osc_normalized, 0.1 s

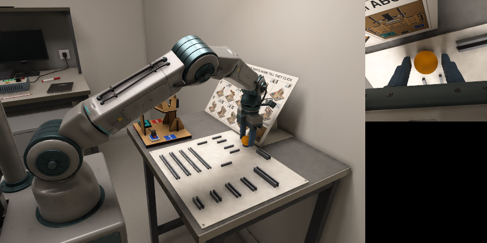R 701 87 896, 0 0 -100, -14 -99 0, 52. Base. Camera 123 -554 1370, 38 82 -43, 90 -43 -1

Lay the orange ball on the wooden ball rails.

[0.000, 0.001, -0.003, 0.000, 0.000, 0.000, 0.35, 0.000, 0.000, 0.000]
